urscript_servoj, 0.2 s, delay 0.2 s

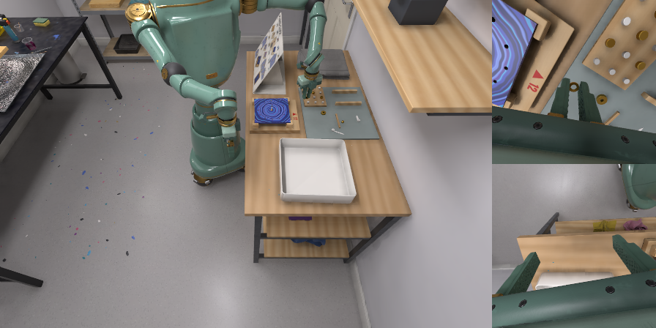R joints 75 -6 -36 38 78 -127 -5, 613 -81 1013, 0 0 -100, -97 23 0, 110. L joints 84 74 -107 104 101 -77 50, 389 422 904, -1 1 -100, 8 100 1, 14. Torso joints 390. Base. Camera 1249 -270 1797, -54 22 -82, 39 92 -2
servoj([1.3043, -0.0969, -0.6284, 0.6565, 1.3587, -2.2248, -0.0885]) # right
rq_move(0) # right
servoj([1.4682, 1.2979, -1.8662, 1.8176, 1.7669, -1.3414, 0.8690]) # left
rq_move(222) # left
set_torso([0.390])
set_base([0.000, 0.000, 0.0000])

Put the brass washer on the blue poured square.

servoj([1.3041, -0.0965, -0.6280, 0.6584, 1.3591, -2.2259, -0.0874]) # right
servoj([1.5277, 1.1569, -1.9129, 2.0600, 1.7099, -1.4245, 0.7644]) # left
rq_move(231) # left
